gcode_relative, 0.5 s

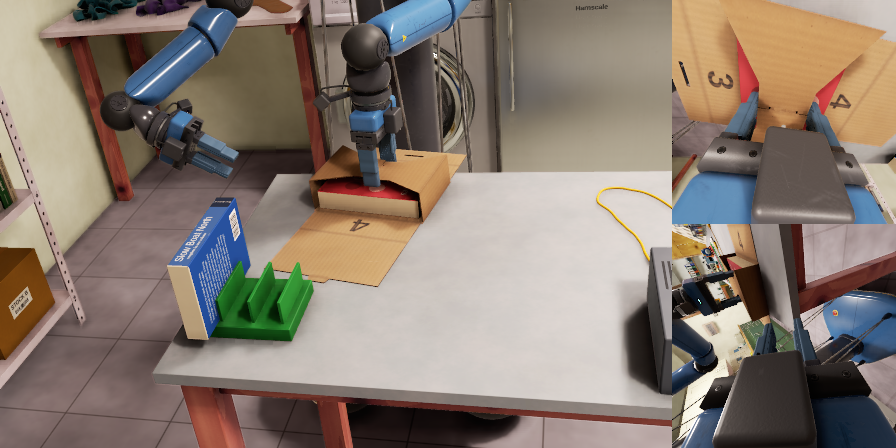R 398 -259 57, 4 86 -50, -2 -50 -86, 28. L 438 39 55, 0 1 -100, 97 -24 0, 67. Base. Camera 1681 292 700, -83 -23 -51, -19 97 -13

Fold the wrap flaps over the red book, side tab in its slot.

T2 G91 G1 X-18.3 Y-0.6 Z0.0 A-0.3 B0.0 C-28.0 S64.8
